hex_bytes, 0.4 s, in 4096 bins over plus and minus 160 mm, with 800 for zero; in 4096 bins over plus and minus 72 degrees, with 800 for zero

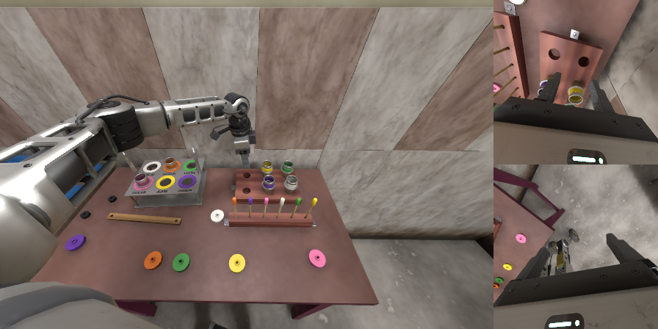R 449 288 26, 0 100 0, 81 0 -59, 110. L -2 403 460, 14 99 0, -1 0 100, 55. Base. Camera 1341, 0 68 73, 100 0 0

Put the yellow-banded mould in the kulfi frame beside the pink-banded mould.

80080080080080080000049B8BA8CD7F97D27E080A800800800
